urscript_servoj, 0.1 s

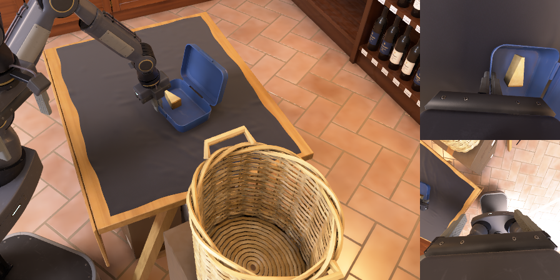R joints -53 32 -6 52 -11 111 45, 375 44 483, 0 0 -100, 0 -100 0, 110. L joints 52 33 -2 94 -21 31 -71, 332 593 30, 8 12 -99, 52 84 14, 3. Torso joints 512. Camera 883 -333 1067, -24 62 -75, 93 37 0
servoj([-0.9276, 0.5587, -0.1038, 0.9115, -0.1899, 1.9309, 0.7875]) # right
rq_move(0) # right
servoj([0.9136, 0.5680, -0.0435, 1.6367, -0.3581, 0.5349, -1.2381]) # left
rq_move(249) # left
set_torso([0.512])

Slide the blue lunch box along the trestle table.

servoj([-0.9141, 0.5311, -0.0970, 0.9693, -0.1778, 1.8733, 0.7722]) # right
rq_move(93) # right
servoj([0.9083, 0.5395, -0.0403, 1.6462, -0.3562, 0.5565, -1.2392]) # left
rq_move(255) # left
